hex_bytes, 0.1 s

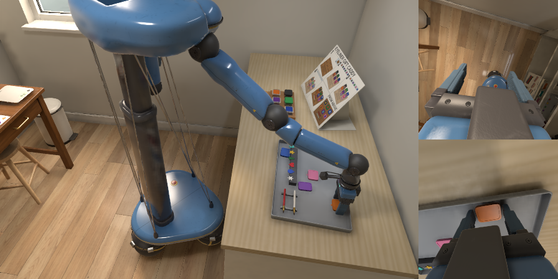R 492 984 708, 0 100 0, -20 0 -98, 64. L -365 878 1682, -5 96 28, 99 8 -9, 94. Base. Camera 1840, -1 67 74, 100 1 0

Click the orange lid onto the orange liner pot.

800800800800800800875800800800800800800000800800800
